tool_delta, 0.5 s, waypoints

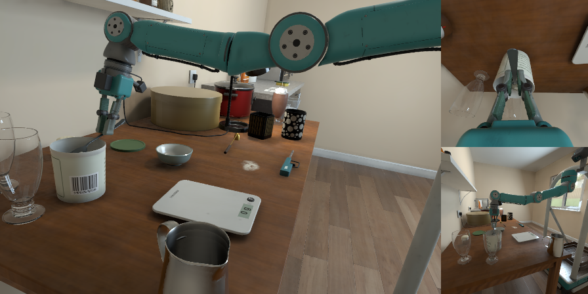R -265 203 673, -17 97 -19, 91 8 -41, 9. Camera 351, 3 32 95, 100 -9 0

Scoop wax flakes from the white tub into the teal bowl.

R510506491497456514491
